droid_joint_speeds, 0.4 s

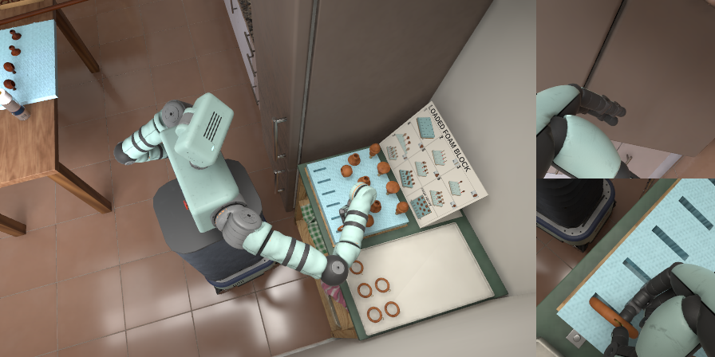R joints 58 64 -58 98 -135 114 109, 424 -323 933, -25 -63 -73, 9 74 -67, 0, tips 14 28 90, 16 46 92, 5 37 55. L joints -57 17 0 109 6 0 -6, 83 384 692, 17 29 -94, -98 8 -16, 81, tips 13 10 103, 18 -89 104, 3 -90 105. Torso joints 287. Base. Camera 24 -556 2216, 15 39 -91, 90 -43 -3

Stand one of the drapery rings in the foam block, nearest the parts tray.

[-0.01, 0.01, 0.00, 0.01, 0.00, -0.01, 0.00, 1.00, 0.000, 0.000, 0.000, 0.000, 0.000, 0.000, 0.000, 0.000, 0.000, 0.00, 0.00, 0.00, 0.00, 0.00, 0.00, 0.00, 0.00, 0.000, 0.000, 0.000, 0.000, 0.000, 0.000, 0.000, 0.000, 0.000, 0.000, 0.000, 0.000, 0.000]
